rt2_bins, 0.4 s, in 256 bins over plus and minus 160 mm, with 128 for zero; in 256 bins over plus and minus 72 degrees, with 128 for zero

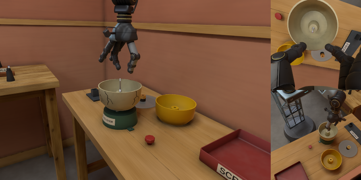R 732 13 244, 0 -1 -100, -1 100 -1, 52, tips 0 -39 176, 30 125 157, 0 37 178, -30 125 156. Camera 225 -577 420, 66 67 -34, 72 -69 3

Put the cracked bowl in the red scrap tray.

0 109 122 82 128 128 115 167 128 128 128 128 128 128 128 128 128 128 128 128
